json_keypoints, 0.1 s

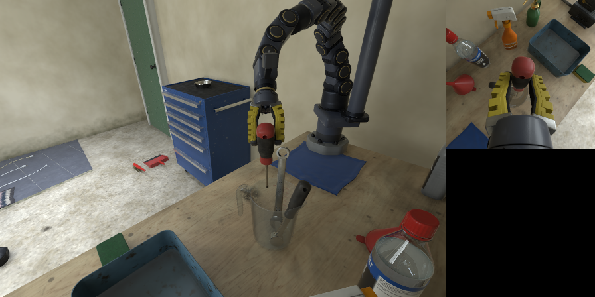R 309 506 308, 2 72 -70, 100 -7 -5, 28. Camera 342 891 496, 12 -87 -49, -99 -10 -6
{"arm": {"points": [307.0, 420.3, 391.4, 285.3, 508.0, 308.8, 332.8, 504.5, 306.4]}}

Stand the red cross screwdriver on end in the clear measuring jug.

{"arm": {"points": [307.9, 421.1, 341.9, 296.8, 508.0, 258.8, 323.5, 506.3, 257.8]}}
